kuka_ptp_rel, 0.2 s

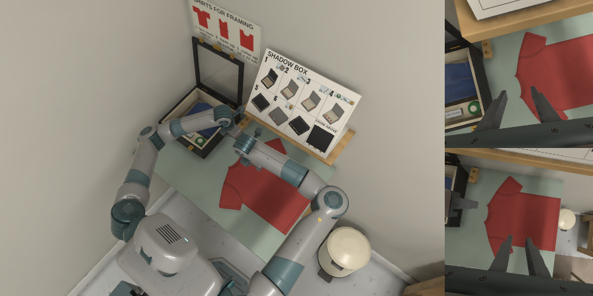R joints 91 8 -84 102 -101 97 -85, 567 63 333, 22 -1 -97, -4 -100 0, 30. L joints 62 39 -54 100 63 -101 41, 666 249 242, 20 -2 -98, -15 -99 0, 56. Torso joints 823. Base. Camera 63 -284 1565, 35 36 -87, 61 -79 -9

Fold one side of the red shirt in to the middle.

R: PTP_REL {A1 0.13, A2 0.32, A3 0.15, A4 1.00, A5 0.08, A6 0.17, A7 0.66}
L: PTP_REL {A1 0.09, A2 0.05, A3 -0.08, A4 0.94, A5 -0.15, A6 -0.49, A7 0.72}
SET_base({forward 1.4, left 0.2, turn_left 0.09})
